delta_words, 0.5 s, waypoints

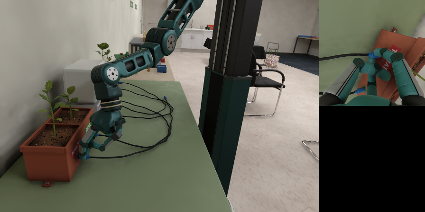R -193 390 559, -48 85 -22, -88 -46 12, 22, tips 0 30 106, 12 7 153, -13 7 154. Base. Camera 434, 2 37 93, 100 -5 0

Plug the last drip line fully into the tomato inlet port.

R left 15 tipaway 0 close 16t500499498i493496495m509495494 B500500500
